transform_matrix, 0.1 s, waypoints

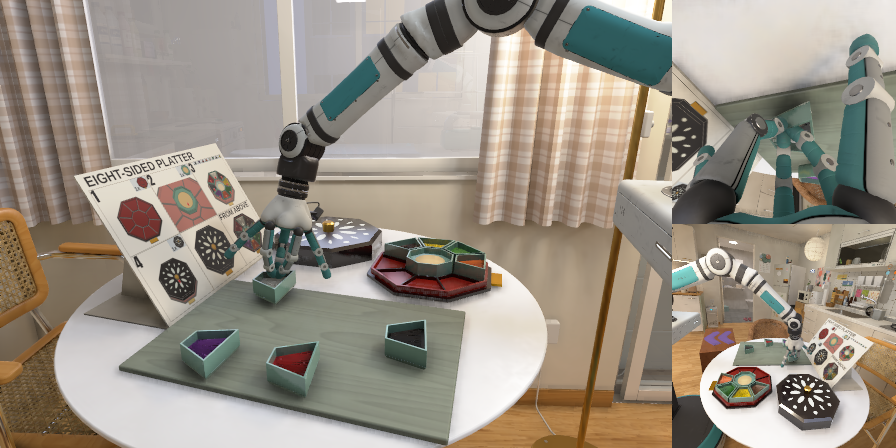R 752 -12 786, 17 24 -96, -34 92 17, 0, tips 0 -6 145, 101 -33 139, 6 6 146, -5 7 146, -101 -33 139. Base. Camera 385 729 1138, 30 -91 -30, -95 -30 -2
matrix: -0.924 -0.344 0.165 0.752 -0.302 0.924 0.236 -0.012 -0.234 0.168 -0.958 0.786; gripper: 0.000; thumb: 0.000 -0.006 0.145; index: 0.101 -0.033 0.139; middle: 0.006 0.006 0.146; ring: -0.005 0.007 0.146; little: -0.101 -0.033 0.139
base: 0.000 0.000 0.000

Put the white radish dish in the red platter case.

matrix: -0.956 -0.223 0.193 0.744 -0.181 0.960 0.212 -0.019 -0.232 0.167 -0.958 0.820; gripper: 0.022; thumb: 0.000 0.020 0.123; index: 0.093 -0.031 0.144; middle: -0.011 -0.015 0.126; ring: 0.011 -0.016 0.126; little: -0.092 -0.030 0.144
